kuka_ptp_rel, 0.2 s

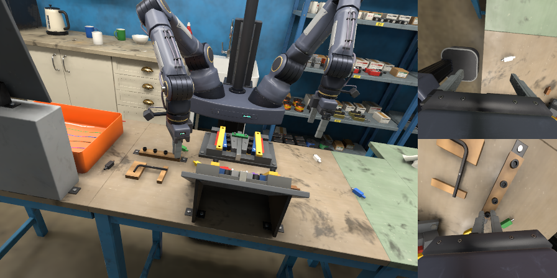R joints 11 51 23 84 -46 59 -87, 545 -175 26, 0 0 -100, -87 -50 0, 14. L joints 17 10 6 122 -28 47 -82, 347 299 102, 0 -1 -100, 100 0 0, 108. Torso joints 579. Base. Camera 1174 -26 487, -85 -6 -52, -14 99 10

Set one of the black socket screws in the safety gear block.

R: GRIP(0.2)
